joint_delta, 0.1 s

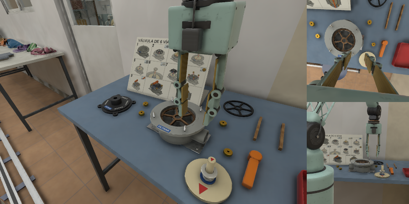R joints 33 33 117 -2 30 -32, 589 -367 163, -1 -1 -100, 1 -100 1, 58. Torso joints 157. Base. Camera 276 -490 406, 64 55 -54, 62 -78 -6

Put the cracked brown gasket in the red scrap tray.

R459507493515500527500 B500500500
